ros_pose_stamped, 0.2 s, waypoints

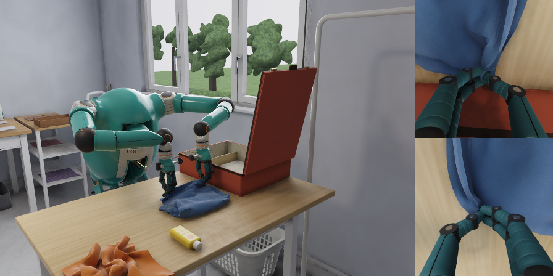R 479 -62 47, 4 0 -100, 100 1 4, 0, tips 0 -6 144, 12 2 144, -12 4 147. L 480 141 50, 4 1 -100, -100 0 -4, 0, tips 0 6 145, 12 -9 146, -12 -6 147. Base. Camera 1625 -822 624, -73 63 -25, 65 76 -1
right_pose: {position: {x: 0.4791, y: -0.0621, z: 0.0472}, orientation: {x: 0.705, y: 0.709, z: 0.012, w: 0.016}}
right_gripper: {position: 0.0000}
right_thumb: {thumb_x: 0.0000, thumb_y: -0.0063, thumb_z: 0.1443}
right_index: {index_x: 0.0115, index_y: 0.0022, index_z: 0.1440}
right_middle: {middle_x: -0.0115, middle_y: 0.0044, middle_z: 0.1467}
left_pose: {position: {x: 0.4799, y: 0.1407, z: 0.0499}, orientation: {x: -0.709, y: 0.705, z: -0.014, w: 0.018}}
left_gripper: {position: 0.0000}
left_thumb: {thumb_x: 0.0000, thumb_y: 0.0058, thumb_z: 0.1454}
left_index: {index_x: 0.0115, index_y: -0.0091, index_z: 0.1463}
left_middle: {middle_x: -0.0115, middle_y: -0.0059, middle_z: 0.1471}
base: {forward: 0.0000, left: 0.0000, turn_left: 0.000}

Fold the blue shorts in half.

right_pose: {position: {x: 0.4714, y: -0.0606, z: 0.0345}, orientation: {x: 0.705, y: 0.709, z: 0.012, w: 0.015}}
right_thumb: {thumb_x: 0.0000, thumb_y: 0.0185, thumb_z: 0.1280}
right_index: {index_x: 0.0115, index_y: -0.0137, index_z: 0.1348}
right_middle: {middle_x: -0.0115, middle_y: -0.0183, middle_z: 0.1340}
left_pose: {position: {x: 0.4753, y: 0.1414, z: 0.0359}, orientation: {x: -0.709, y: 0.705, z: -0.013, w: 0.018}}
left_thumb: {thumb_x: 0.0000, thumb_y: -0.0218, thumb_z: 0.1276}
left_index: {index_x: 0.0115, index_y: 0.0132, index_z: 0.1349}
left_middle: {middle_x: -0.0115, middle_y: 0.0176, middle_z: 0.1337}
base: {forward: 0.0000, left: 0.0001, turn_left: 0.000}
